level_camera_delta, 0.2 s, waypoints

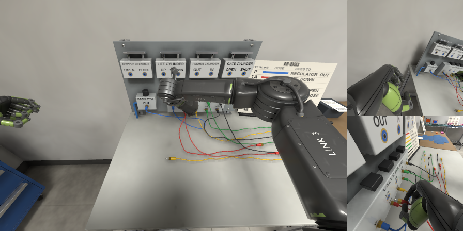R 61 370 489, -13 84 53, 99 14 2, 1, tips 17 35 106, 19 56 108, 7 46 62, -10 44 56, -22 42 50. L -435 255 295, 78 61 16, 19 1 -98, 15, tips 17 -25 106, 17 -68 108, 7 -43 74, -10 -40 66, -21 -39 60. Base. Camera 1342, 0 65 76, 100 0 0

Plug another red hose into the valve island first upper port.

R501504507500500500499t501509495i502489493m500500500r500500500l500500500 L500500500t500500500i500499500m500500499r500500500l500500500 B500500500
